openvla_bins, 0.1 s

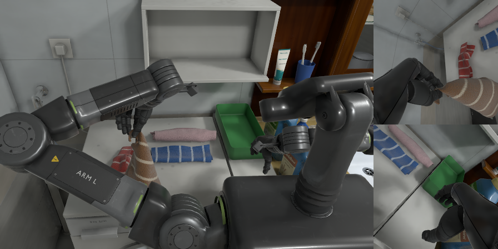R 255 127 983, -5 77 64, -24 -63 74, 75, tips 15 2 124, 21 92 125, 4 92 125, -13 92 121, -28 94 107. L -147 17 783, -28 87 41, 52 50 -69, 0, tips 13 -36 125, 22 -51 126, 4 -50 126, -12 -47 122, -28 -49 110. Base. Camera 786, 3 -82 -58

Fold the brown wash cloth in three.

128 128 128 128 128 128 201 128 128 128 128 128 128 128 128 128 128 128 128 128 128 128 134 126 135 128 128 128 0 128 128 128 128 128 128 128 128 128 128 128 128 128 128 128 128 128 128
